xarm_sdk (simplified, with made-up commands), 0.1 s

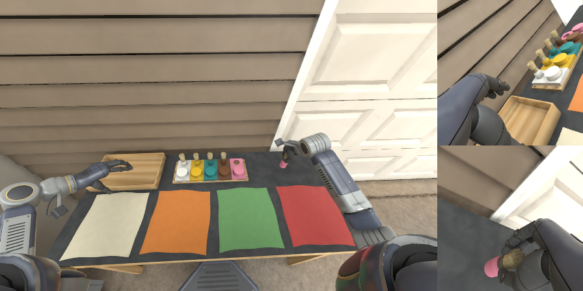R 548 -347 125, 0 0 -100, 96 -27 0, 19, tips 15 28 124, 24 62 125, 6 63 126, -10 43 55, -22 42 51. L 442 386 153, 32 -27 -91, -69 58 -42, 96, tips 15 12 123, 21 -106 124, 4 -106 125, -13 -107 122, -28 -104 102. Base. Camera 113 -3 673, 70 -3 -72, -4 -100 0
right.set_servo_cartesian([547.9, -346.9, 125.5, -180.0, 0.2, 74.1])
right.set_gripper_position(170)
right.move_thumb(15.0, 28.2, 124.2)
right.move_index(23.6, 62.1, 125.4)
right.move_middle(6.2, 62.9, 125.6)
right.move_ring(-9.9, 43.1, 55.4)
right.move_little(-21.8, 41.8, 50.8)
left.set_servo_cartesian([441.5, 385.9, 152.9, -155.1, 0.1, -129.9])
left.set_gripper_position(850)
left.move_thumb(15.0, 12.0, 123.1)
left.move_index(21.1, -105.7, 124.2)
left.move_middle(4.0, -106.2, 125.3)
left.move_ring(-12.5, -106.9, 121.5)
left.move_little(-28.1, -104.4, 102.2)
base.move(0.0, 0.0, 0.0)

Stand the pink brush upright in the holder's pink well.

right.set_servo_cartesian([565.2, -302.3, 125.8, -180.2, 0.1, 76.6])
right.set_gripper_position(39)
right.move_thumb(16.2, 39.1, 121.6)
right.move_index(22.8, 58.5, 124.4)
right.move_middle(6.4, 56.9, 123.4)
right.move_ring(-10.2, 42.7, 55.5)
right.move_little(-21.4, 41.7, 50.8)
left.set_servo_cartesian([441.6, 386.0, 152.8, -155.0, 0.1, -129.9])
base.move(-0.2, 0.0, 0.0)
